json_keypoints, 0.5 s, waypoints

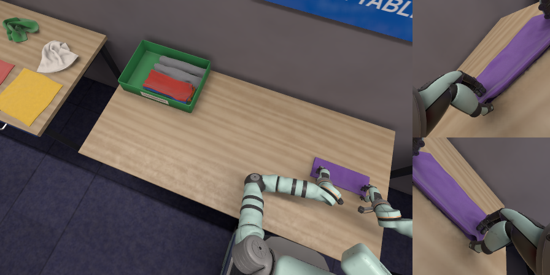R 525 -234 23, 10 0 -100, 100 -2 10, 25, tips 13 20 105, 18 58 105, 3 59 105. L 531 -22 23, 10 0 -100, -99 3 -10, 26, tips 13 -20 104, 18 -58 106, 3 -59 105. Base. Camera 155 413 1122, 32 12 -94, 35 -94 0
{"right": {"points": [513.5, -233.5, 142.0, 502.5, -233.5, 20.3, 547.8, -234.5, 24.7], "thumb": [12.5, 20.4, 104.8], "index": [17.6, 58.1, 105.2], "middle": [3.1, 58.9, 105.0]}, "left": {"points": [519.4, -21.6, 142.7, 508.4, -21.5, 21.0, 553.7, -22.7, 25.4], "thumb": [13.0, -20.4, 104.5], "index": [17.5, -58.5, 105.7], "middle": [3.4, -58.8, 105.5]}, "base": [0.0, 0.0, 0.000]}

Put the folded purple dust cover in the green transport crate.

{"right": {"points": [513.6, -233.6, 132.4, 503.0, -233.5, 10.8, 547.6, -234.6, 15.1], "thumb": [12.8, 22.3, 104.6], "index": [17.5, 55.5, 105.3], "middle": [3.1, 56.4, 105.0]}, "left": {"points": [519.3, -21.7, 133.4, 509.0, -21.9, 11.8, 552.9, -23.0, 16.1], "thumb": [13.0, -22.9, 104.4], "index": [17.5, -55.5, 105.7], "middle": [3.4, -56.3, 105.4]}, "base": [-0.1, -0.2, 0.000]}
